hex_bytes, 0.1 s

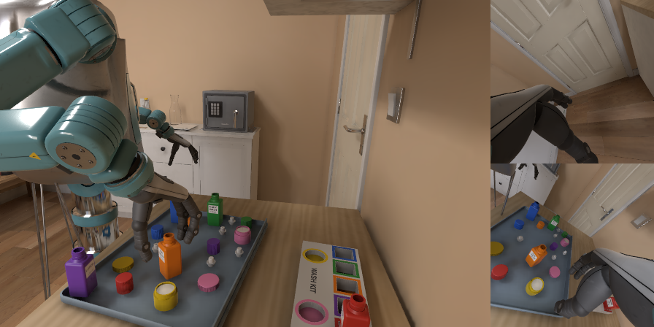R -123 261 417, 1 100 0, 61 0 79, 57, tips 15 11 124, 21 82 125, 4 83 125. L -276 375 1274, 0 100 0, -93 0 -38, 96, tips 15 12 123, 21 -106 124, 4 -106 125. Base. Camera 419, 1 28 96, 100 -2 0

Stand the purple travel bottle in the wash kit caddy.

95D7AF7FC8097F96EF687800800800800800800800800800800800800800800800000800800800800800800800800800800800800
